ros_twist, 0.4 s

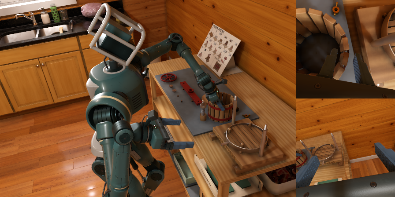R 353 -330 438, 87 39 -31, 41 -91 0, 110. L 526 256 127, 50 2 -87, 4 -100 0, 32. Base. Camera 414 -1013 1047, -20 81 -55, 98 17 -10

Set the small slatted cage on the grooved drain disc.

right_twist: {linear: {x: 0.000, y: 0.000, z: 0.000}, angular: {x: 0.00, y: 0.00, z: 0.00}}
right_gripper: {position: 0.110}
left_twist: {linear: {x: 0.001, y: 0.000, z: -0.023}, angular: {x: 0.00, y: 0.00, z: 0.00}}
left_gripper: {position: 0.032}
cmd_vel: {linear: {x: 0.000, y: 0.000}, angular: {z: 0.000}}
